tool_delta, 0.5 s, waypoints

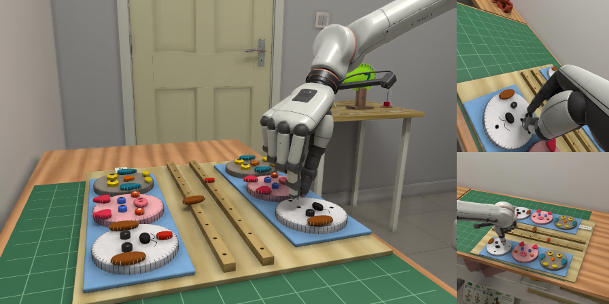R 133 248 676, -6 100 -6, -66 -9 -75, 2, tips 21 50 177, 23 82 178, 9 64 91, -14 60 82, -31 59 74. Base. Camera 321, 0 26 96, 100 -1 0

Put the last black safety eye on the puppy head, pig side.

R501500502500501500498t500508498i501493498m500500500r500500500l500500500 B500500500
